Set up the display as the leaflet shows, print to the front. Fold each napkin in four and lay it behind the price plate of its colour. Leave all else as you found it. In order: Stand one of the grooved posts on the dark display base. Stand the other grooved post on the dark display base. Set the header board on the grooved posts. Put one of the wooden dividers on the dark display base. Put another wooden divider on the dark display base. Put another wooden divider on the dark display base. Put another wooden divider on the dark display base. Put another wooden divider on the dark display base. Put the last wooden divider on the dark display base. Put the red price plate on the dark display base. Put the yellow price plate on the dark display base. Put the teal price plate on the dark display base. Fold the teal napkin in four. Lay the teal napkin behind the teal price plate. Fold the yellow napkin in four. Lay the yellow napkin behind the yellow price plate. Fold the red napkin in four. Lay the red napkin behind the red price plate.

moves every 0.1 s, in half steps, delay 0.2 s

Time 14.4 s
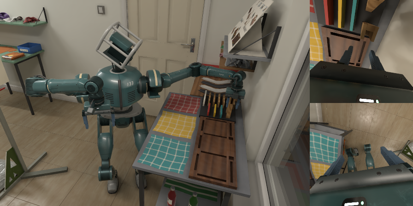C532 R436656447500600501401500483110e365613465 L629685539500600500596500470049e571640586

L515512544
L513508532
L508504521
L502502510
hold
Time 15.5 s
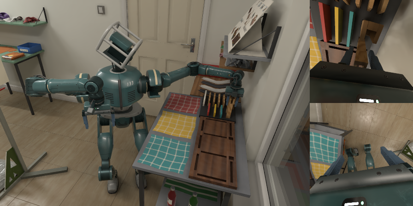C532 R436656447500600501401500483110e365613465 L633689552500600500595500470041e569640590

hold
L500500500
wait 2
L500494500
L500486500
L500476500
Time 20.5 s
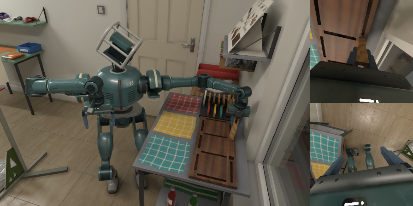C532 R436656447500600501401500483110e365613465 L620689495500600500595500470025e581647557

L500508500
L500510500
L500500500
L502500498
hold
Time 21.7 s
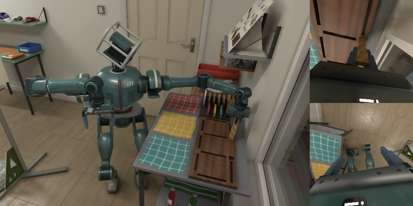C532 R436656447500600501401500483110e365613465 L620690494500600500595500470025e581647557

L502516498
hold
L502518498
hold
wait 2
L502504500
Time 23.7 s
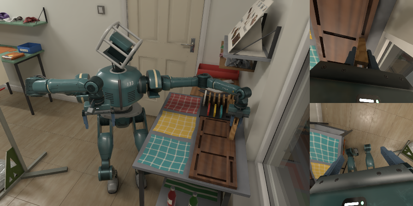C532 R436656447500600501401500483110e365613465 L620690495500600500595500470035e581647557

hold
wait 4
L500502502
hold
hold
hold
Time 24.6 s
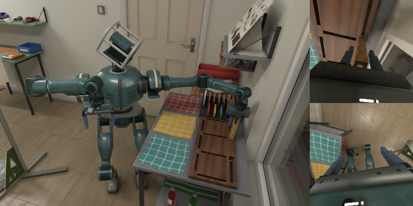C532 R436656447500600501401500483110e365613465 L620690495500600500595500470045e581647558

L504506511
L507512527500500500505
L515508552
L520500571
L524498587
L522498589
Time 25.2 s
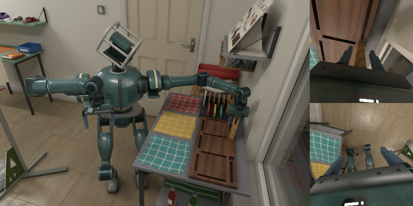C532 R436656447500600501401500483110e365613465 L622692500500600500595500470050e580645562

L520498592
L520500592e476482556
L519500594
L520500592
L520500592500498500500
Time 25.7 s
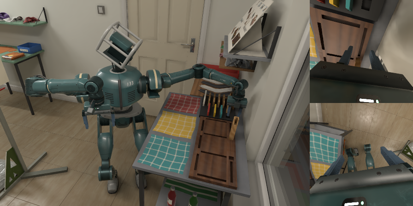C532 R436656447500600501401500483110e365613465 L627691524500600500595500470050e575638578

L520500592
L520500592500500498500
L522502589500500498497
L524502587
L524504581500500500496e493508514
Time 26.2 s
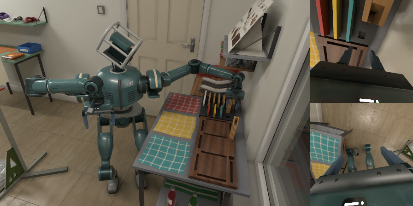C532 R436656447500600501401500483110e365613465 L633691548500600500595500470050e569634589

L520504561
L514502540
L506500519
hold
hold
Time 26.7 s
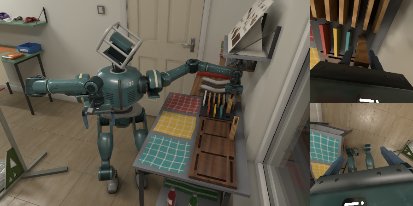C532 R436656447500600501401500483110e365613465 L638692566500600500595500470046e567635592

hold
L500500500500500500460
L500500500500500500460
L500500500500500500460
L500500498500500500466
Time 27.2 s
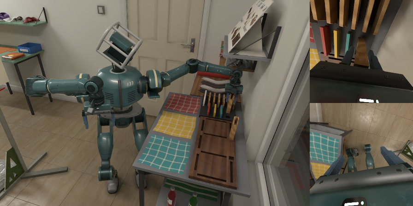C532 R436656447500600501401500483110e365613465 L638692567500600500595500470038e567635592

hold
hold
L502500500
hold
hold
hold
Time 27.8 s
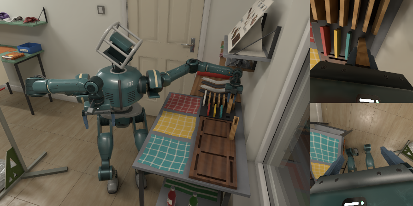C532 R436656447500600501401500483110e365613465 L638692567500600500595500470025e567635592

L500494500
L500486500
L500476500
L500470500
L500472502
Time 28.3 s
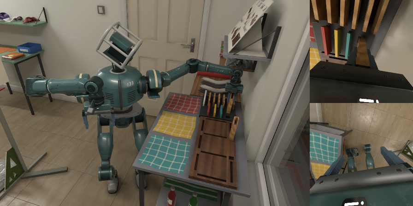C532 R436656447500600501401500483110e365613465 L638690567500600500595500470025e567634592

L500480502
L500490500
hold
hold
hold
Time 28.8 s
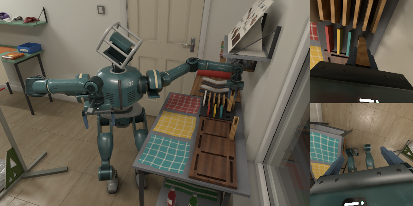C532 R436656447500600501401500483110e365613465 L638685567500600500595500470025e567633592

L496498491
L491496477
L484492458
L478488441
L472486432500498500500
L468488433500494502500e505500493
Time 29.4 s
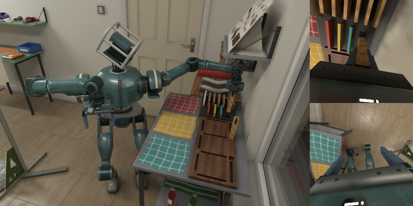C532 R436656447500600501401500483110e365613465 L635684561500600500595500470025e567632591

L465490438500486502500e503500495
L463494446500478502500e502498498
L458496455500472502500e496494503
L457498460500466502500e495494505
L457498460500462500500e495494505
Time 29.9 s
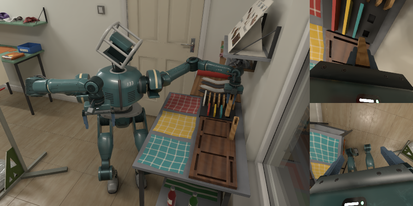C532 R436656447500600501401500483110e365613465 L627681545500600501598500482025e567631590

L457500460500462500500
L458500462500462502500
L460500461500462502500
L465498460500464502500
L469500459500464502500
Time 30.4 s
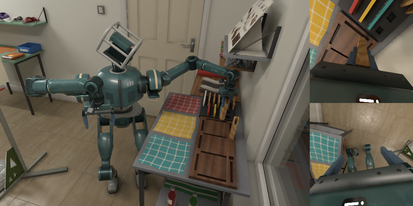C532 R436656447500600501401500483110e365613465 L616681534500600500599500516025e566629591

L475500458500462502500
L480500459500462500500
L482498459500462500500
L484500458500462502500e516512478
L484500458500462502500
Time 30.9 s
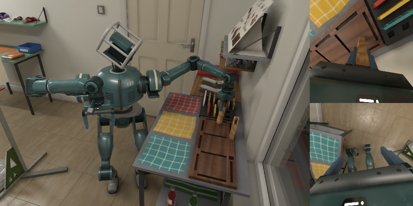C532 R436656447500600501401500483110e365613465 L609681523500600500588500547025e568628587

L484500458500464500500
L482500459502464500500
L484498458500462502500
L484500458500462502500
L484500458500462500500
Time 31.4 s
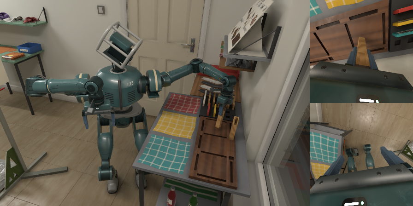C532 R436656447500600501401500483110e365613465 L604681512500600500567500574025e572630581

L482500459502464500500
L484498458500464500500
L485500458500462502500
L488500460500462502500
L490500461502462500500
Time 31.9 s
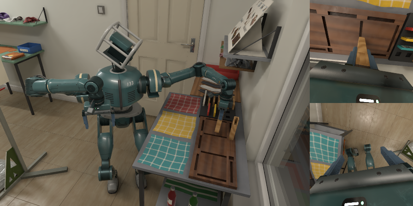C532 R436656447500600501401500483110e365613465 L600681501500600500539500592025e576634573

L495498462500464500500
L496500462500464500500
L496500462500464500500
L495500462502462500500
L495500462502462500500
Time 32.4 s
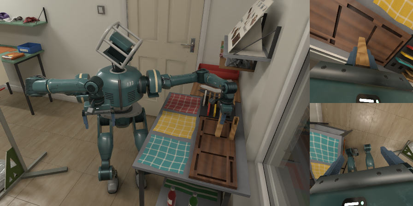C532 R436656447500600501401500483110e365613465 L598681491500600500506500600025e580641563

L496500462500464502500
L496498462500464500500
L496498462500462500500
L496500460500462500500
L496500462502464500500e497516454
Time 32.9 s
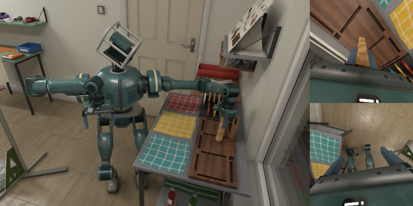C532 R436656447500600501401500483110e365613465 L597681481500600500472500596025e582652551

L496500462502464500500e496506460
L498500462500464500500e496502460
L501502463500464500500e495500466
L507504464500462500500e495496466
L515506464500462500500e495492464
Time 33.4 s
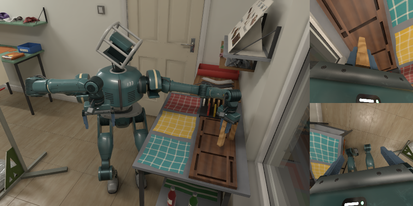C532 R436656447500600501401500483110e365613465 L596681471500600500441500581025e581656539

L522508465500464500500
L526510466500464500500
L526510466500464500500
L526508466500462500500
L524508469500464498500
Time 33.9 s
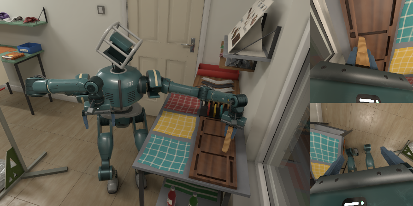C532 R436656447500600501401500483110e365613465 L601683462499600500418500557025e579655529

L523508471500468498500
L518506478500476500500
L511504485500484500500
L507502493
hold
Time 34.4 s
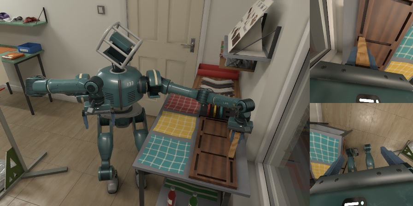C532 R436656447500600501401500483110e365613465 L607685455500600500405500532025e575655519

L500500500500500500500
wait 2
L500502500502500500500
L500504500504500497500
L500506500505500497500
L500506502
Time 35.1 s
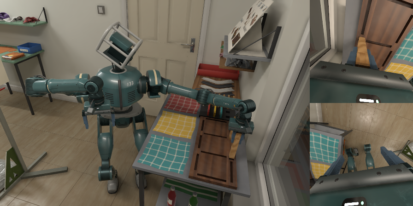C532 R436656447500600501401500483110e365613465 L607686454500600501405500530025e575654517

L500506502502500500500
L500508502
L500510500
L500510500
L500508500
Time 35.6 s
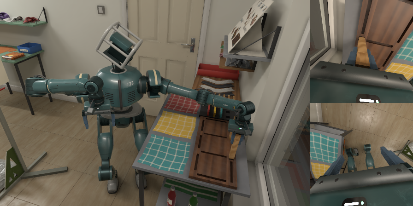C532 R436656447500600501401500483110e365613465 L607688454502600503405501530025e575655517

L500508500
L500510500
L500510500
L500508500
L500508500
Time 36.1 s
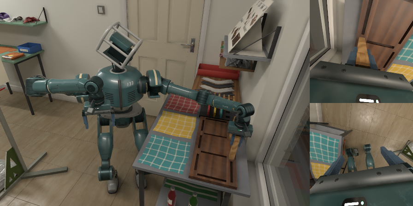C532 R436656447500600501401500483110e365613465 L608690454502600503405501530025e575656517

L500508498
L500506500
L500506500
L500506500
L500508500
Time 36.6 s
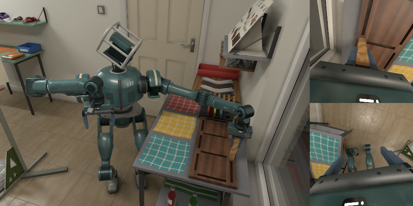C532 R436656447500600501401500483110e365613465 L608692454502600503405501530025e575657518

L500510500
L500502500
hold
hold
hold
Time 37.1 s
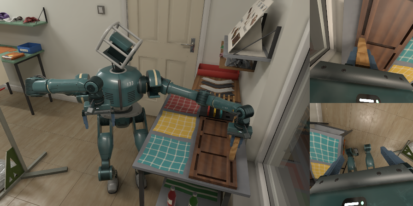C532 R436656447500600501401500483110e365613465 L608692454502600503405501530025e575657518

hold
hold
L500502500500500500518
hold
hold
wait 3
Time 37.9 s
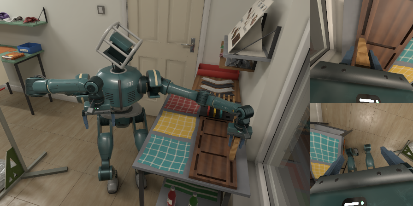C532 R436656447500600501401500483110e365613465 L607693454502600503405501530043e575657518

R500498500 L500496500
R500488500e500488500 L500488500e500486498
R500472500e500470500 L500472500e500470498
R500456500e500456500 L500456500e500456498
R500448500e500452500 L500446500e499452496
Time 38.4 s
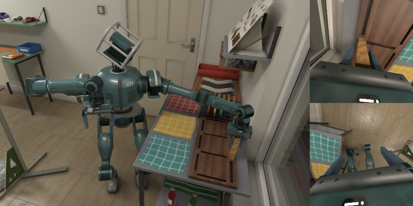C532 R436655447500600501401500483110e365612465 L608692454502600503405501530043e575656518

R500442500e502450502 L500442500e499448496
R500450500e500454502 L500450500e500452498
R500456500e500458500 L500458500e500456500
R500464500e500460498 L500464500e500460500
R500476500e498466498 L500474500e500466502
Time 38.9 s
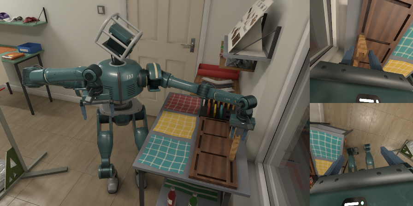C532 R436642447500600501401500483110e365600466 L608678454502600503405501530043e575644517

hold
L500500500
R500500500
hold
hold
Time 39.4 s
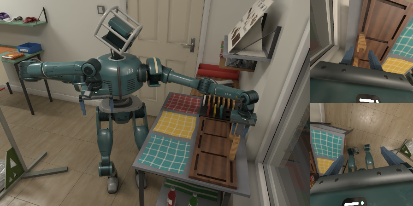C532 R436637447500600501401500483110e365594465 L608673454502600503405501530043e575637518

L499500504500504500500
L496498511500512500500
L494498522500522500500
L491496528500530500500
L490496533500536502500
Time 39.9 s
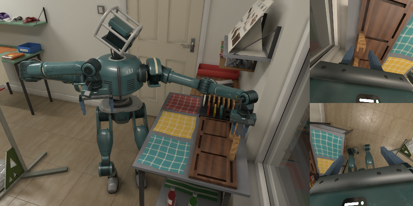C532 R436637447500600501401500483110e365594465 L607673455502600503406501533043e575638519

L489496535500538502500
L489496537500538500500
L489494537500538500500
L489494537500540502500
L491496535500540502500
